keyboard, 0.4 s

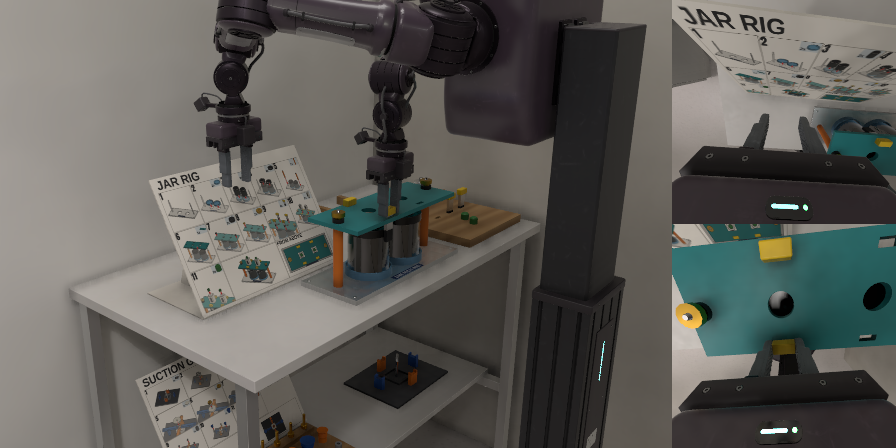R 116 499 1526, -1 100 -1, 65 2 76, 31. L -203 410 1455, 0 100 1, 65 -1 76, 42. Base. Camera 653, 0 33 94, 100 0 0

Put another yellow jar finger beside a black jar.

R> f2 z14
